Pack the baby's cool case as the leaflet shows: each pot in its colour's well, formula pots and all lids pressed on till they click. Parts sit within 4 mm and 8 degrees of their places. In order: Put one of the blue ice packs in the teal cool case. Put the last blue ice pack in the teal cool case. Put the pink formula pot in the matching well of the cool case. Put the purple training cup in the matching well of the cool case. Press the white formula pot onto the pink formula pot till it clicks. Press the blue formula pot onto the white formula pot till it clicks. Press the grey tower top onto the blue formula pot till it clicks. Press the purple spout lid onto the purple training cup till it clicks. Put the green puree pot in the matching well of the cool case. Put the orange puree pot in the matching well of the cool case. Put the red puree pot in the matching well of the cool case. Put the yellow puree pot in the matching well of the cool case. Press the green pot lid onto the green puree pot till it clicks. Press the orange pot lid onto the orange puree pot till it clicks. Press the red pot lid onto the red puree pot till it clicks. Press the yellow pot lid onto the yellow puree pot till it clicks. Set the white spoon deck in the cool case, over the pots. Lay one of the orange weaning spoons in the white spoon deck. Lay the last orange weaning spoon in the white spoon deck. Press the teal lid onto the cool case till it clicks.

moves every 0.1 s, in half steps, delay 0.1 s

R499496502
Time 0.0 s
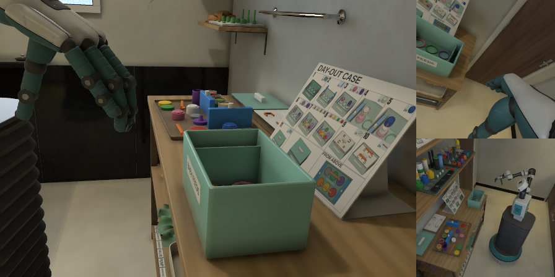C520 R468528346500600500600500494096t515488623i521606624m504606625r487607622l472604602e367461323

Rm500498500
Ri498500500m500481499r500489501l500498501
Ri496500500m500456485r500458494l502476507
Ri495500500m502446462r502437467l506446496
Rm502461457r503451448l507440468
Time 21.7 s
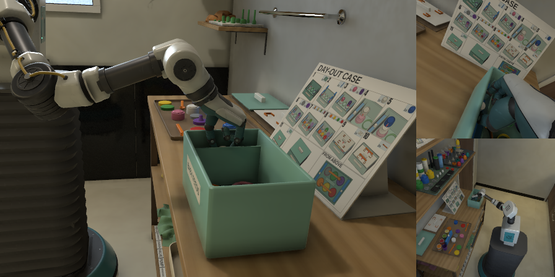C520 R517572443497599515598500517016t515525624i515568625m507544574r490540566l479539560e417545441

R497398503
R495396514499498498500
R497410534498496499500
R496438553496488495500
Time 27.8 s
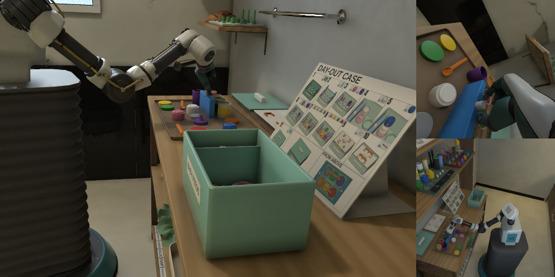C520 R508576601533592522473486595014t514527624i516568625m507544574r490540566l479539560e433561541

Rt501504500i500495500
Rt501504500i500495500
Rt501504500i500495500
Rt500504500i500495500
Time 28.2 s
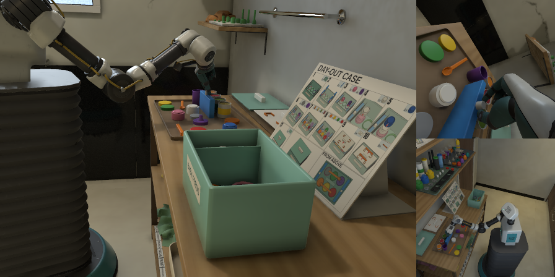C520 R508576601533592523473486595007t514531624i516562626m507544574r490540566l479539560e433561541

Rt501501500i500499500
Rt501506498i501494498m500499499r500500499l500500499
Rt502511497i502489496m500500497r500500497l500500497
Rt502514496i502486495l501500497
Rm500500497r500500497
Rt502512496i502488496m500500497r500500497l501501498
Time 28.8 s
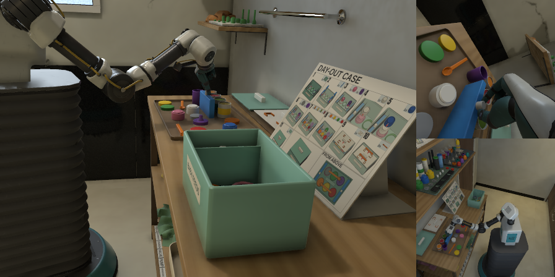C520 R508576601533592523473486595004t514532624i516559625m507544572r490540563l479539557e433561541

Rt501507498i501492498m500500497l501500498
Rt501506498i501494498m500500497r500500497l500500498
Rt501506499m500500497r500501497l500500498
Rm500500497
Rl500501499
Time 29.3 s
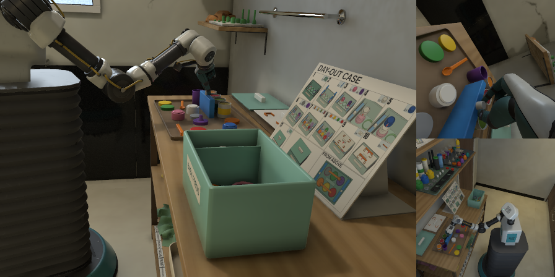C520 R508576601533592523473486595005t514532624i516560625m507544567r490541559l479540554e433561541

hold
R497498503
hold
Rt502507498i501492498r499501500
Rt502509498i502491498m500500499r499501499l500501499
Rt502510497i502490497m500501498
R496490501t502512496i502488496r500501498l500501499
R496474501t502514496i502487495l500500499
R498450501t501512496i501488496m500500499r500501499
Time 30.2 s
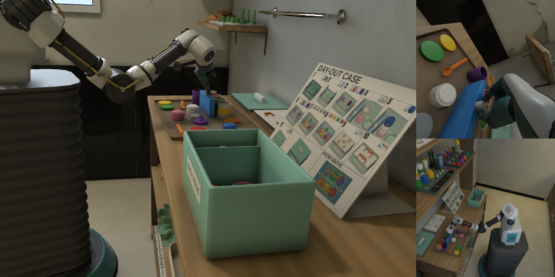C520 R508576602533592522473486595005t515532624i516559626m507545564r490542557l478542552e433561541

R498426501t501514496i501487496
R496418501i502487495
R496422501
R498444501
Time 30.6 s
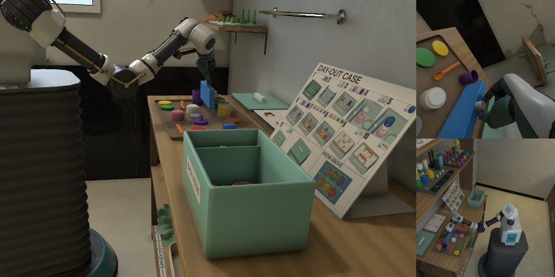C520 R508564602533592523473486595004t515532624i516559626m507545563r490543556l478542551e436557543

R498474501
R498492501498500501500
hold
R496494501
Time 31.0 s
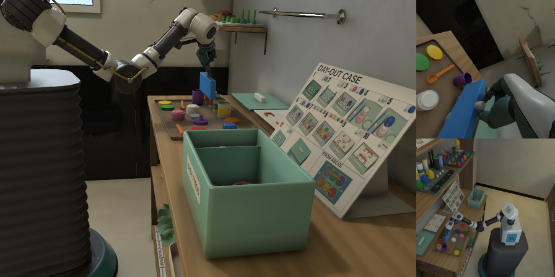C520 R508558602533592522473486595005t515532624i516559625m507545563r490543556l478542551e438554544

B500498497
B500493487
B499487472
B498480457
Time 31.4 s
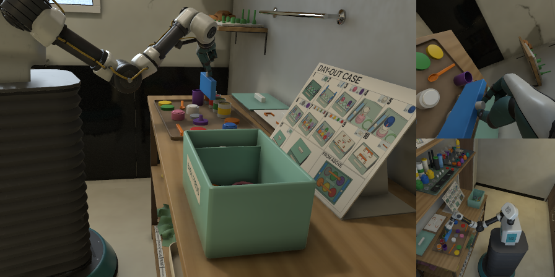C520 R509557599533592521475487596005t515532624i516559625m507545563r490543556l478542551e439554542

B497473444
B496469435
B495466428
B495464424
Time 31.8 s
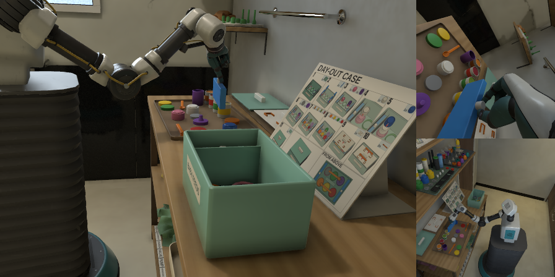C520 R520558565536592516489487599005t515532624i516559625m507545563r490543556l478542551e441554520

Rt502515495 B495464424
B495466429
B496469436
B497474446
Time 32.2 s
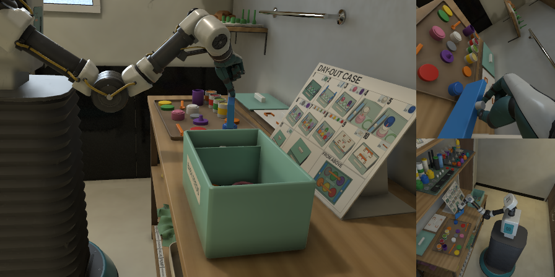C520 R526558513539592508511487598004t515532624i516559625m507545563r490543556l478542551e439554487

B498481459
B499487473
B500494487
hold
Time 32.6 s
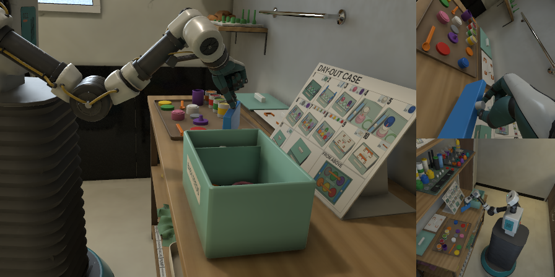C520 R524557484539592503523486596004t515532624i516559625m507545563r490543556l478542551e435554469

hold
hold
hold
hold
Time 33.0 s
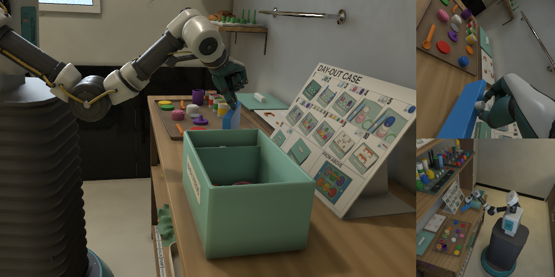C520 R524557483539592503524487596004t515532624i516559625m507545563r490543556l478542551e435554468

hold
hold
R497480503
R497460503
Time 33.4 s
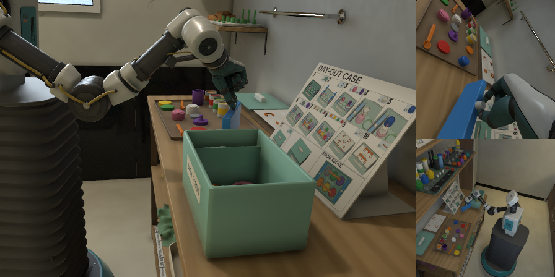C520 R524557483539592503524487596004t515532624i516559625m507545563r490543556l478542551e435554468

R498432499
R498416492500502500500
R500420471500508500500
R502442446500516500500
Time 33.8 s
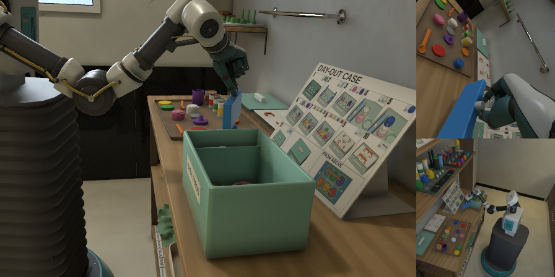C520 R524548482540592503524487596004t515532624i516559625m507545563r490543556l478542551e439549467

R503466420500528500500
R504484401500536500500
R503494391500538500500
R505494389499538498500
